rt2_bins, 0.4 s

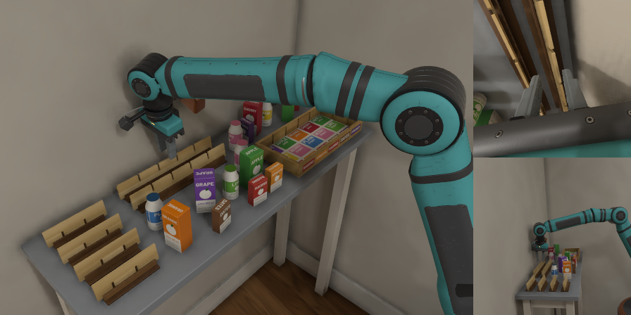R 754 427 83, 13 -11 -99, 95 30 9, 30. Camera -95 701 685, 71 -40 -58, -49 -87 0

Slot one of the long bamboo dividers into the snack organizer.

0 129 128 104 128 128 128 186
